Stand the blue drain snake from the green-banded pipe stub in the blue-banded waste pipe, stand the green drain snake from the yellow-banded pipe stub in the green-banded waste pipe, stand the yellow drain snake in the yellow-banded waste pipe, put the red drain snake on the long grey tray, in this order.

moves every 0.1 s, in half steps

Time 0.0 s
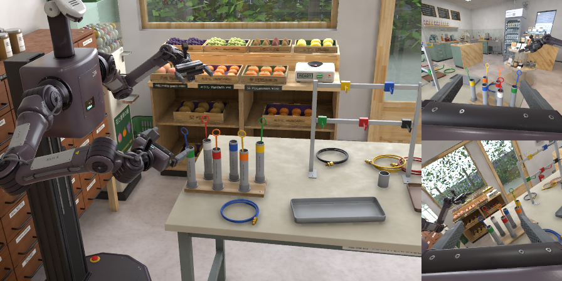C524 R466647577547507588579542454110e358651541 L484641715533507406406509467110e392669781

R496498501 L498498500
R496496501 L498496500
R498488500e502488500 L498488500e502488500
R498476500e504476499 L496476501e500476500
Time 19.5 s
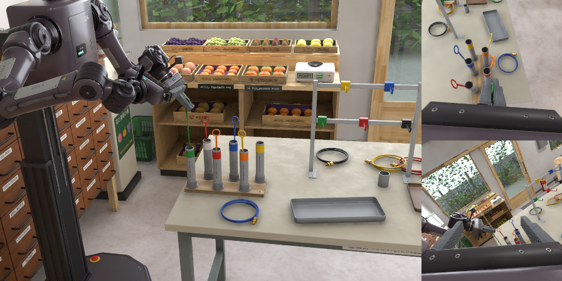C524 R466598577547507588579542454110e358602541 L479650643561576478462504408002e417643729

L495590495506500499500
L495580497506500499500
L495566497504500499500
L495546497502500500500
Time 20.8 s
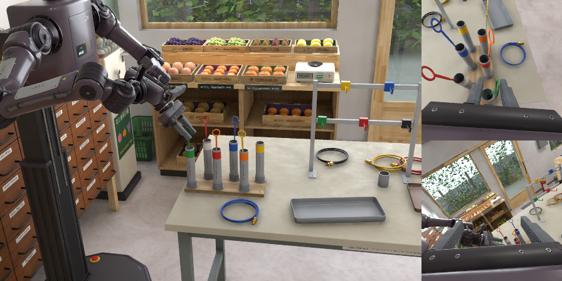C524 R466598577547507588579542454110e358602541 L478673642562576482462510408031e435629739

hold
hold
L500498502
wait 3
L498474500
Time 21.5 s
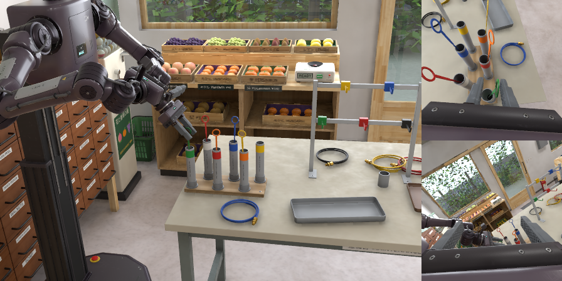C524 R466598577547507588579542454110e358602541 L479673641562576482462510408031e435629739

L497448496
L499428494
L509418492
L539440488504496501500
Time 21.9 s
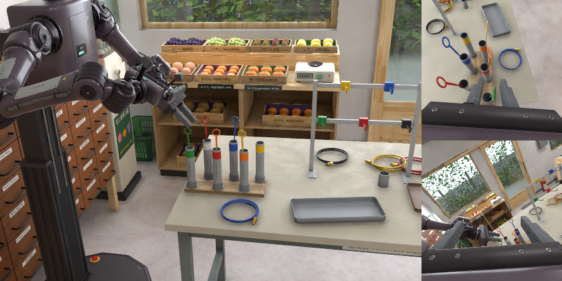C524 R466598577547506588579542455110e358602541 L480658640562576482462509408031e426638731

L570468482507494503500
L588490479505494503500
L592502480505496503500
L590506482505496503500e550460462
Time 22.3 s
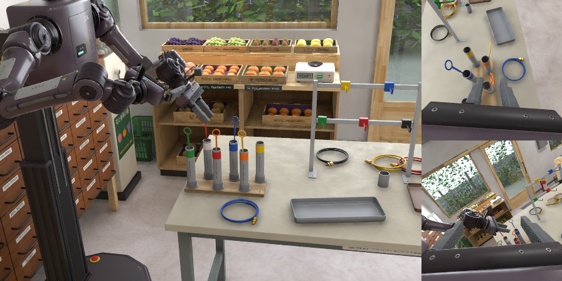C524 R467598577547507588579542454110e358602541 L498655635560579488465513407031e432634718

L584506482505494503500e547456460
L572504484504496501500
L562502486504496499500
L546502493
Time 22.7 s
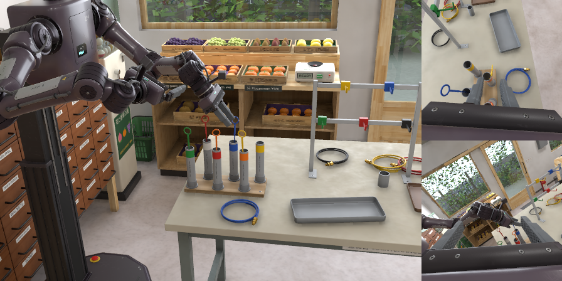C524 R466598577547507588579542454110e358602541 L515657630559581494468516407031e441625710

L530500498500498500500
L515498501
hold
hold
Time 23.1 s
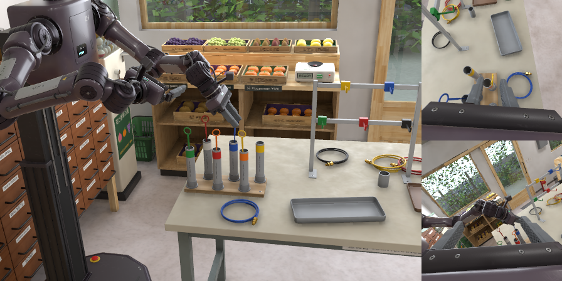C524 R467598577547507588579542454110e358602541 L519657629558581494469516406031e443623708

hold
L509522502
L521548502
L527560505
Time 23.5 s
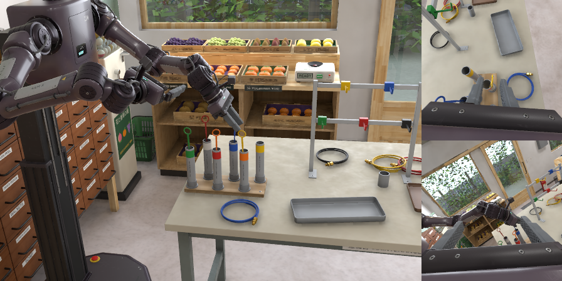C524 R466598577547506588579542454110e358602541 L521663629559581494469516406031e444621708

L527558505500500500469
L521546504
L511530504
L503514504
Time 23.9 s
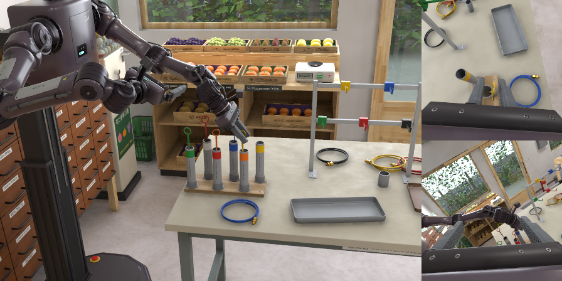C524 R467598577547507588579542454110e358602541 L527674630558581495469516406019e445619707

hold
hold
L499498504
hold
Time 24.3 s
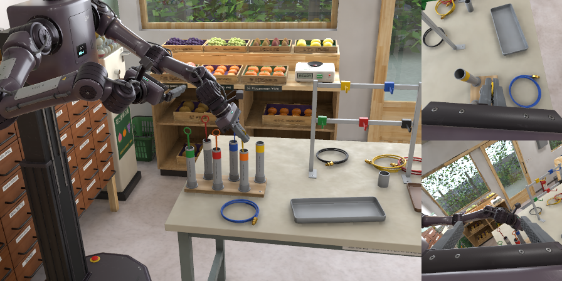C524 R466598577547507588579542454110e358602541 L527674629558581494469516406002e445619707

hold
hold
L497474505498502500500
L497448507496502501500
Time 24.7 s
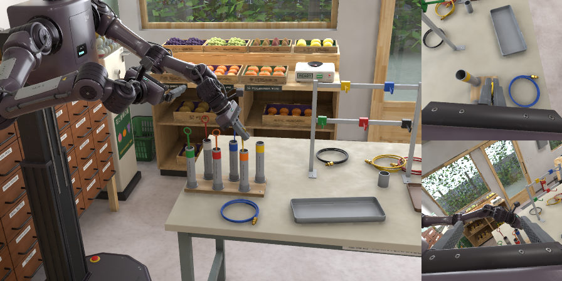C524 R467598577547506588579542454110e358602541 L527670630558581493468515406002e445619707

L500426510494502501500
L500410512493502503500e500500498
L500404512493502503500e498500488
L500404508493502503500
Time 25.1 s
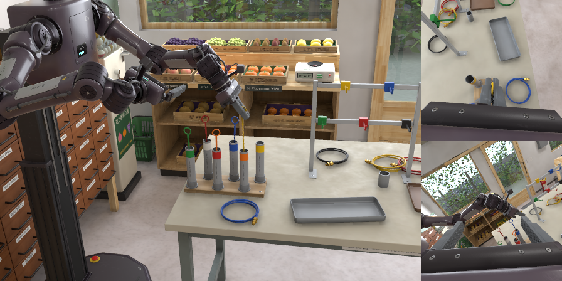C524 R466598577547507588579542455110e358602541 L527651632556582487466509406002e445620709

L500404510493502503500
L502404512493502503500
L507406515492502502500
L514414522492502502500
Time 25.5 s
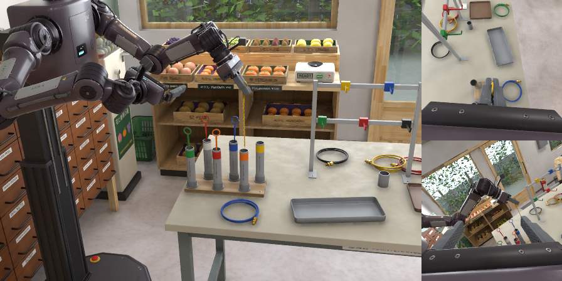C524 R466598577547507588579542454110e358602541 L529630634555582481464502407002e445617702

L532452541494502503500
L552490557496502503500
L557508560498502500500e521482535
L546512550500502498500
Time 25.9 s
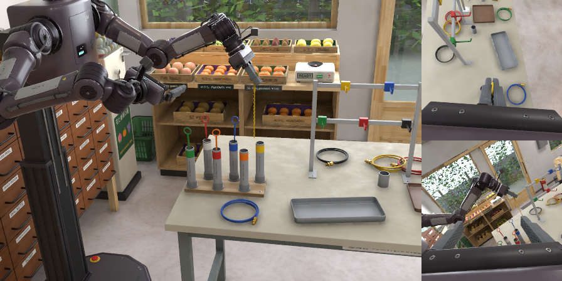C524 R467598577547507588579542454110e358602541 L540628645552582478463500407002e449613705

L531510535
L517504523
L507500513
L499500504
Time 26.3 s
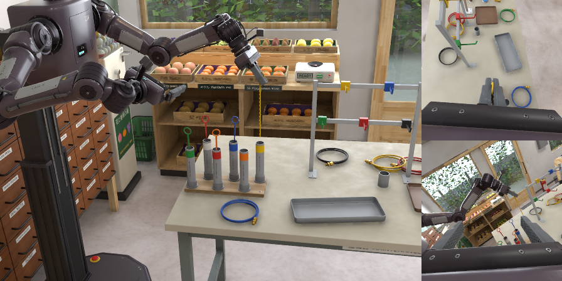C524 R466598577547506588579542454110e358602541 L544629649553582479462500407002e450611708

hold
hold
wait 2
L496498503500502500500
L494498503
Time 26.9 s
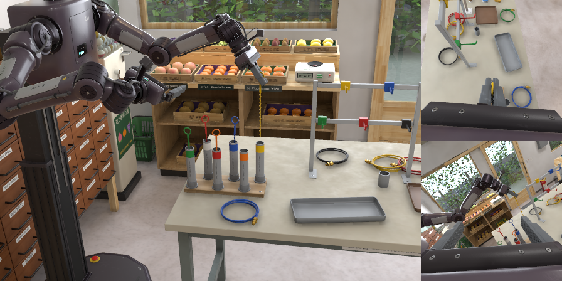C524 R467598577547507588579542454110e358602541 L544630649553582478462500408002e450611709

hold
hold
hold
L498518502
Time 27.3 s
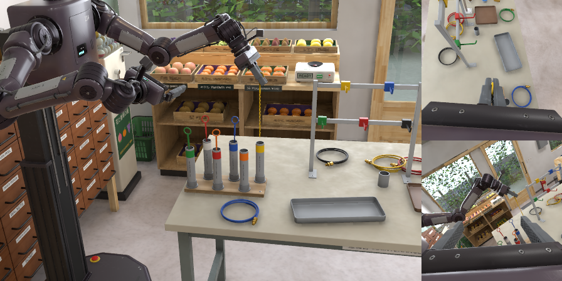C524 R466598577547507588579542454110e358602541 L544630649553582478462500408002e450611709

L498538502
L497552507498500500500
L497560507496500501500
L500574508494500501500
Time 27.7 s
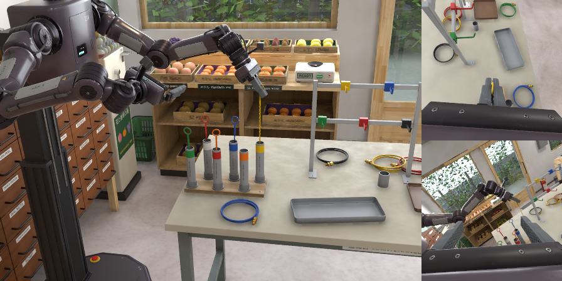C524 R467598577547507588579542454110e358602541 L544643649552582477462498408002e449615712

L500586510492500502500
L500592512492500502500e487522515
L500590510494500503500e487518507
L500578508494500501500
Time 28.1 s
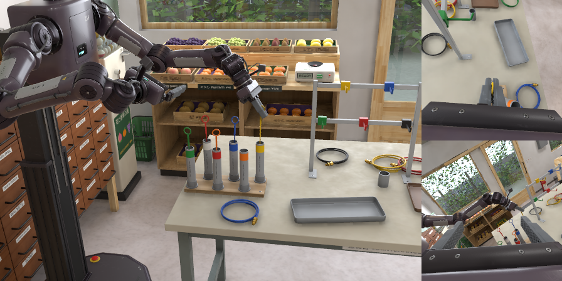C524 R467598577547507588579542454110e358602541 L545663651551582473462493408002e446620716

L500564508494500501500
L498546509
L497528507498500500529
L497514505
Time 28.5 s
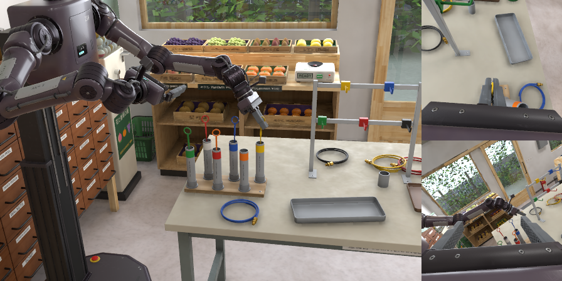C524 R467598577547507588579542454110e358602541 L545673652550582471462491408002e445622717

L496506503
hold
hold
hold
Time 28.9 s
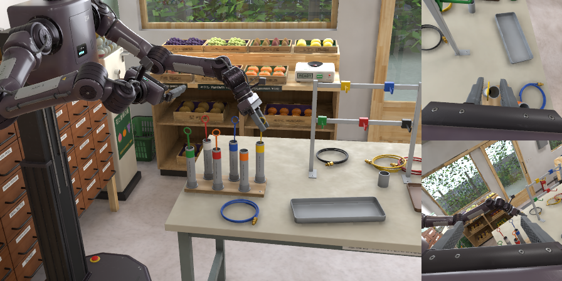C524 R467598577547507588579542454110e358602541 L545674652550582471462491408031e445622717

hold
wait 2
L499468504
L498438509
L490418512498496500500
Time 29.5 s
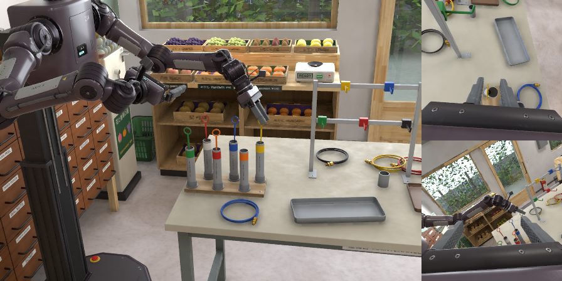C524 R467598577547506588579542455110e358602541 L545665653550581471462491408031e445621718

L475414517498492498500e493508505
L443438523497486494500e467540519
L414472527497478493500e443562533
L400494530497472493500
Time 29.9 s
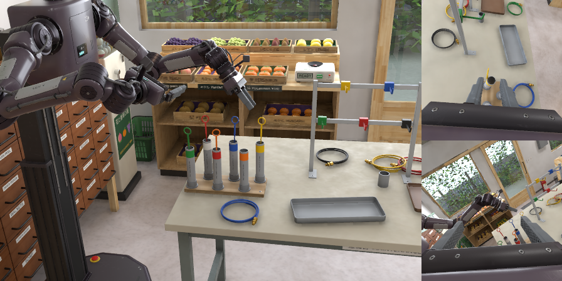C524 R466598577547506588579542455110e358602541 L532653657558578476474490404031e438630724

L396500528497472493500
L395504526497472493500
L397504526495472493500
L397504528494472491500
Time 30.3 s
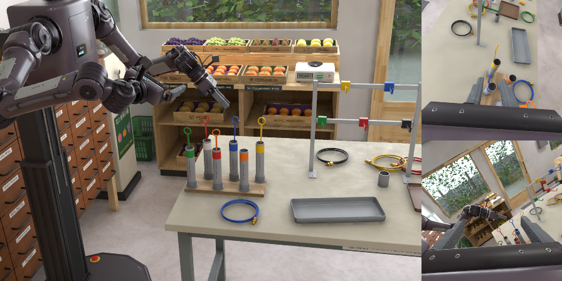C524 R466598577547506588579542455110e358602541 L509653663567573487495487401031e424638737

L397504528496472491500
L405504525497476494500
L417504522497478494500
L438504518497484496500
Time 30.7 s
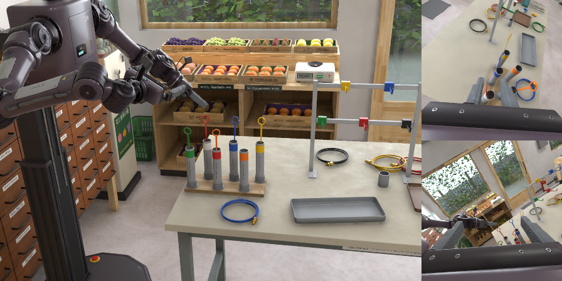C524 R466598577547507588579542454110e358602541 L490654668572569497511484402031e424631753

L462504514498490498500
L481502506500494500500
L493500505
L496502503
